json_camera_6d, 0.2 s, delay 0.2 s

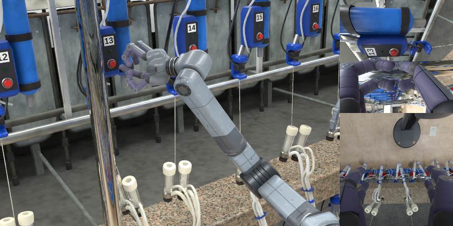R 657 36 1472, 6 94 34, -85 23 -47, 151, tips 22 -87 176, 22 87 176, -22 87 176, -22 -87 176. L -150 -149 1344, -86 -5 51, 12 95 28, 0, tips 1 -1 176, 22 -14 130, -22 -13 130, -22 13 130. Camera 2112, -6 -94 -34
{"right": {"position": [0.657, 0.036, 1.472], "rotation": [0.519, 0.259, -0.815, -0.853, 0.226, -0.471], "gripper": 0.151, "thumb": [0.022, -0.087, 0.176], "index": [0.022, 0.087, 0.176], "middle": [-0.022, 0.087, 0.176], "ring": [-0.022, -0.087, 0.176]}, "left": {"position": [-0.150, -0.149, 1.344], "rotation": [0.503, -0.298, 0.811, 0.115, 0.953, 0.279], "gripper": 0.000, "thumb": [0.001, -0.001, 0.176], "index": [0.022, -0.014, 0.130], "middle": [-0.022, -0.013, 0.130], "ring": [-0.022, 0.013, 0.130]}}

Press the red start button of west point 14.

{"right": {"position": [0.658, 0.036, 1.470], "rotation": [0.520, 0.261, -0.814, -0.852, 0.226, -0.472], "gripper": 0.151, "thumb": [0.022, -0.087, 0.176], "index": [0.022, 0.087, 0.176], "middle": [-0.022, 0.087, 0.176], "ring": [-0.022, -0.087, 0.176]}, "left": {"position": [-0.063, -0.151, 1.331], "rotation": [0.565, -0.191, 0.803, 0.025, 0.976, 0.214], "gripper": 0.000, "thumb": [0.001, 0.000, 0.176], "index": [0.022, -0.014, 0.130], "middle": [-0.022, -0.014, 0.130], "ring": [-0.022, 0.014, 0.130]}}
